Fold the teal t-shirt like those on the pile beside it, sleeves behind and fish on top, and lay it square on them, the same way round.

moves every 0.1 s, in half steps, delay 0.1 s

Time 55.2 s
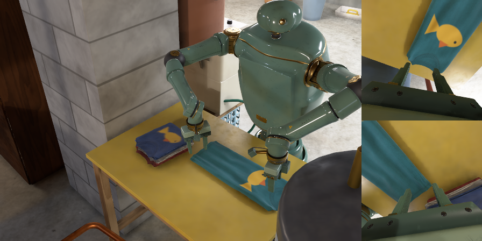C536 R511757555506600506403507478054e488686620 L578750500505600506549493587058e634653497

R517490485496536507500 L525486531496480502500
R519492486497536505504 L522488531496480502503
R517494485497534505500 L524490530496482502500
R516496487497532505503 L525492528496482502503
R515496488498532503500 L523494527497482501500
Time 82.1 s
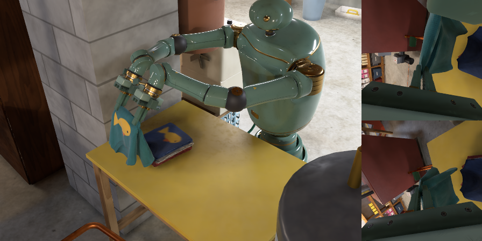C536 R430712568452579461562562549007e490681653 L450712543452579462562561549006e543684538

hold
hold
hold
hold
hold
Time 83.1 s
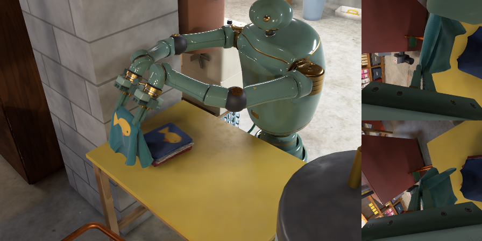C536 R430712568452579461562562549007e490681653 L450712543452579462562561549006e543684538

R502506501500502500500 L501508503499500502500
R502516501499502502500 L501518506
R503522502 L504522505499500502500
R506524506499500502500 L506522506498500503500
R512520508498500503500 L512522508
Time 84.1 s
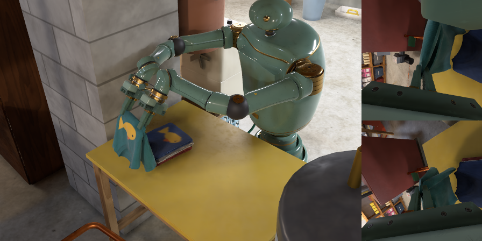C536 R436720572449577461560564548007e487687663 L455720548450577460560564547006e545691534

R533504526 L531504525500500500500
R531506525 L531506525
R532510524 L532508524
R531512523 L532512524501500498500
R500498500 L494498498500500500500
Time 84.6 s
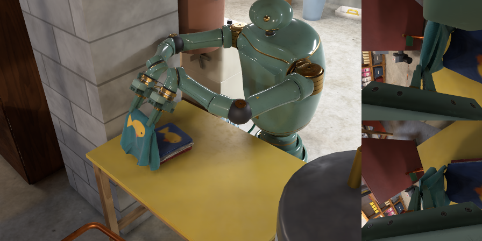C536 R442722578449577461560564548007e487688670 L464722554449576460560565547006e547694531

hold
hold
hold
R502498501
hold
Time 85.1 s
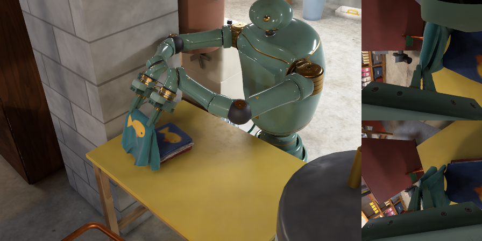C536 R442722578449577461560564548007e487688670 L462722553449576460560564547006e546694532

hold
hold
hold
hold
hold
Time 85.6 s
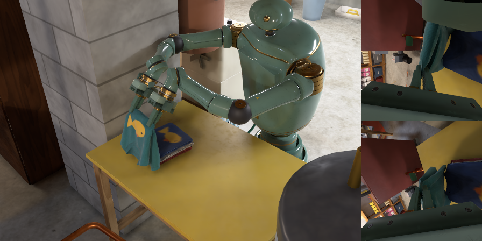C536 R442722578449577461560564548007e487688670 L462722553449576460560564547006e546694532

hold
hold
hold
hold
hold
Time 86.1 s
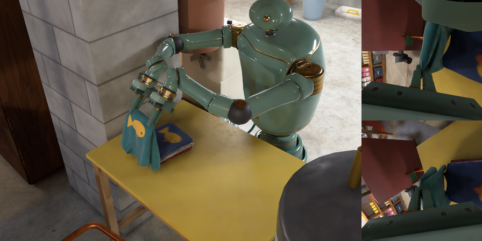C536 R442722578449577461560564548007e487688670 L462722553449576460560564547006e546694532

hold
hold
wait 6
R500498500 L501498498
R498498496 L499498497 B498502498
R496498492499498502500 L497498493500498500500 B496504495
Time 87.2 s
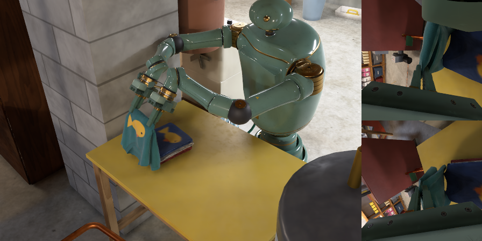C536 R442722578449577461560564548007e487688669 L462722553449576460560564547006e547694532

R496496488499496502500 L497496491 B495505494
R492498487 L493496488499498502500 B494506492
R487500484500496500500 L492500487499496502500 B492507490
R486498481500496500500 L490498486500494500500 B491508489
R487496480500496500500 L489496483 B490509488
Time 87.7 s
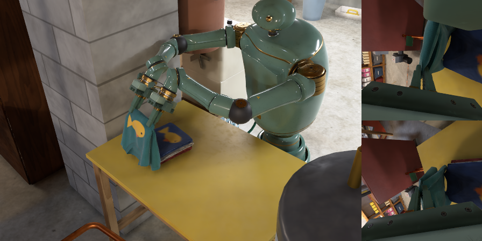C536 R442722578449577461560564548007e493688667 L462722553449576460560565547006e548693533

R485498478500496500500 L489498481499496502500 B490510487
R484498477499494502500 L490500479499494502500 B489511487
R482498476499494502500 L487498480500494500500 B488511486
R482496476499494502500 L489496481500494500500 B488511485
R482496476 L488496482 B489511485
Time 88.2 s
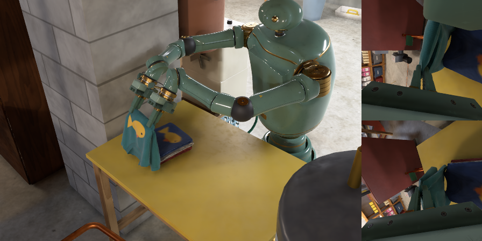C536 R442722577449577461560564548007e504688663 L462722553450577460560564548006e550692536

R482498476500496500500 L487498480499496502500 B489511486
R484498477500494500500 L487500480499494502500 B489510487
R487496480499494502500 L489498483500494500500 B490510488
R488496482497496501500 L492498487498496499500 B491509489
R488498482 L493498486 B492508490
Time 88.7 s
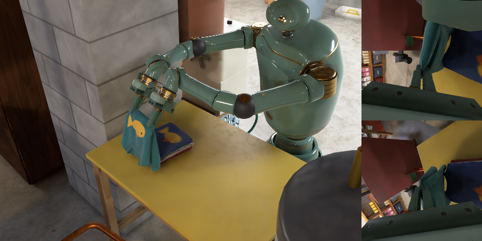C536 R443722577449577460560564548007e514687656 L462722553450577460560564548006e552691538

R490500486500498500500 L493498488499498502500 B493506491
R492498490 L495498489499496502500 B494505493
R494498494499498502500 L496498495 B496504495
R496498495 L498498496 B497503497
L499498497500500500500
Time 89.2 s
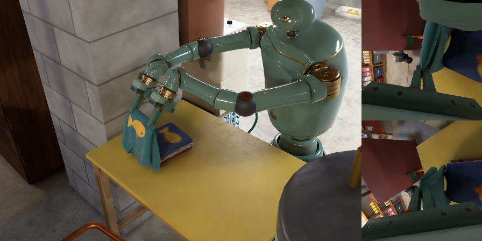C536 R443722578449576461560565547007e520687652 L462722553449576460560565547006e553690540

hold
L502498501
hold
hold
hold
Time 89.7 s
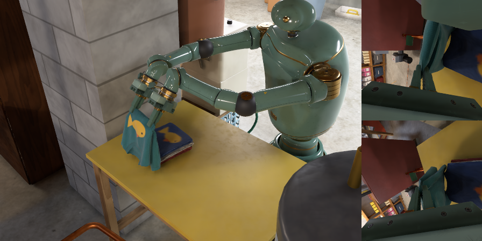C536 R443722577449576461560565547007e520687652 L462722553449576460560565547006e553690539

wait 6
R507502507 L508502505
R515506514499500497500 L516504513501500498500
R520510520 L520508518
R525510521501500498500 L523512520501502498500
R527514520 L527516520501500498500
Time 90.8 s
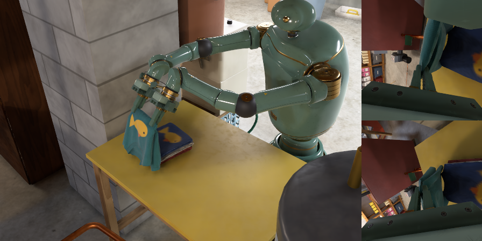C536 R446724581450577461561564547007e518689660 L465724555450577460560564548006e553693538

R529518521501500498500 L530516520501500498500
R528522523 L529520521501500498500
R529524521499500497500 L529524521501500498500
R527526520502500497500 L529526521502500497500
R527526520502500497500 L527526520
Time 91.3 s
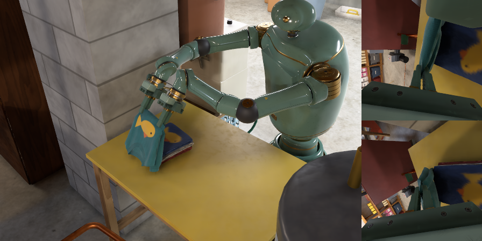C536 R453729586451578461561563548007e517693670 L473729561451578462561562548006e555697536

R526526519 L526524519501500498500
R526526519502500497500 L526526519502500497500
R522524517 L524524518
R522522514502500497500 L521522516502500497500
R517520514 L518520512
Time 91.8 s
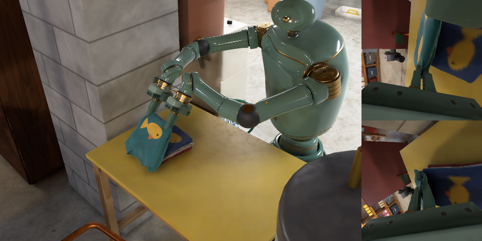C536 R459736591452580463563560549007e518696677 L479736566452580463563560549006e556702535

R514516512501500498500 L515516510501500498500
R508510505 L508508505501500498500
L503502502
hold
hold
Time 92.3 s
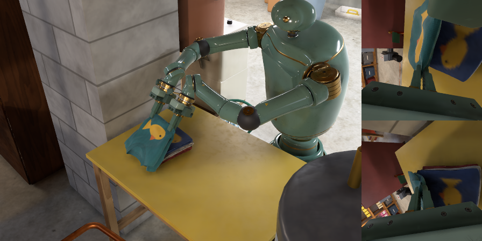C536 R461740593453581464563559550007e518698678 L481740568454581464564559550006e556703535

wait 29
R507504504501502498500 L506506506
R511512509502502497500 L511514509501500498500
R513518513502500497500 L514518512502502497500
R516520513502500497500 L516520513502502497500
R520522513503500495500 L519522515502500497500
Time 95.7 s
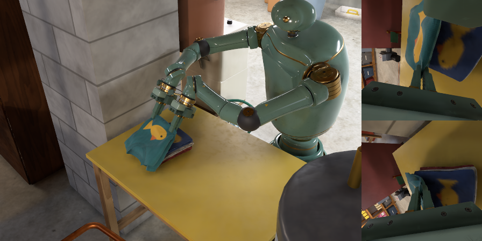C536 R463743595455582465565557551007e519699680 L483743569455582465565557550006e557706536

R523524515 L522524517502500497500
R524524518502500497500 L524524518503500495500
R524524518502500497500 L525524516
R524526518503500495500 L525526516502500497500e502508501
R524526518503500495500 L524526518503500495500
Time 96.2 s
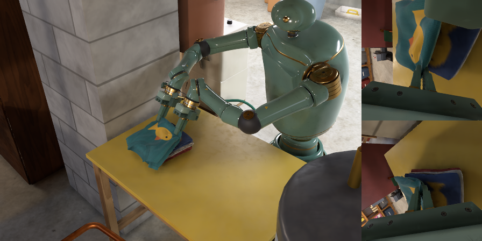C536 R469749599458584467566554552007e520702685 L489750574457584467566554552006e558709536

R524524518503500495500 L524522518503500495500
R524522518503500495500 L524522518503500495500
R522518517503500495500 L524518518503500495500
R522516514 L522518517503500495500
R519514515502502497500 L519514515
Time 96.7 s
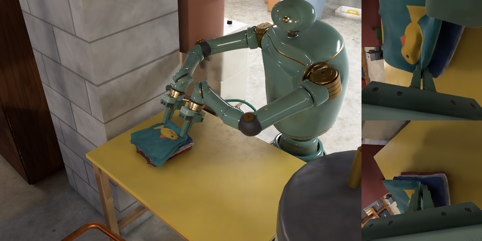C536 R475755604461587469568549554007e521704689 L495756578461587469568550554007e559712537

R516512513 L517512511
R510508507 L512510508502502497500
hold
L503508502502500497500
hold
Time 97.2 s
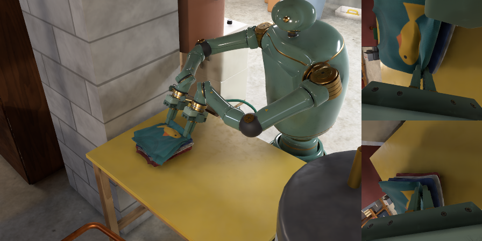C536 R477757605461587470569549553007e522704691 L497757580461587469568550553007e559713537

hold
L503506502
hold
R502500504 L505504503
R502494504502498497500 L504498505503500495500
R502492504 L504498505
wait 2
